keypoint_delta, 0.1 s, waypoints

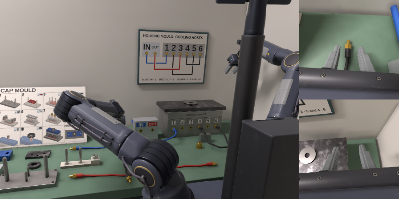R 462 159 1324, -18 71 68, 97 0 25, 40. L -179 475 1198, -14 67 73, 98 0 19, 36. Base. Camera 526, 1 25 97, 100 -4 0

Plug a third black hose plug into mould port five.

R500500500 L499519506499496503499496502 B500500500
